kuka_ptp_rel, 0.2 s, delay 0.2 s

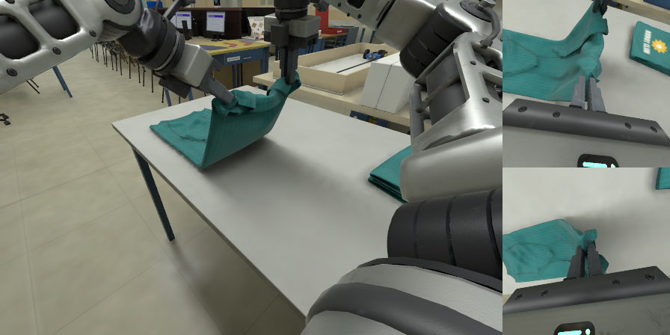R joints 132 64 -110 73 -87 111 94, 438 -494 1042, 5 -14 -99, -100 -2 -5, 8. L joints 101 -18 -75 51 107 -59 -21, 436 -299 1040, 2 -75 -66, -100 -2 0, 6. Torso joints 288. Base. Head -43 37. Camera 103 -59 1175, 58 -54 -60, -68 -73 0

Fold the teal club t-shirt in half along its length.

R: PTP_REL {A1 0.11, A2 0.12, A3 0.03, A4 0.16, A5 -0.02, A6 0.07, A7 0.05}
R: GRIP(6.0)
L: PTP_REL {A1 0.06, A2 0.06, A3 -0.03, A4 0.21, A5 -0.05, A6 0.05, A7 0.17}
L: GRIP(4.9)
SET_base({forward 34.3, left 0.0, turn_left -0.01})
